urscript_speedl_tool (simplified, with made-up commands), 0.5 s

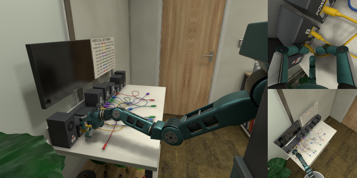R -268 503 693, -60 78 17, 75 63 -21, 22, tips 0 -19 136, 17 10 137, -17 10 137. Base. Camera 535, 0 35 94, 100 1 0

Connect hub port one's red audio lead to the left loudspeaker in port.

speedl(in_tool([0.001, 0.028, -0.120, 0.00, -0.02, -0.03]), a=5)
rq_move(217)
set_thumb([0.000, 0.000, 0.000])
set_index([0.000, 0.000, 0.000])
set_middle([0.000, 0.000, 0.000])
set_base([0.000, 0.000, 0.000])
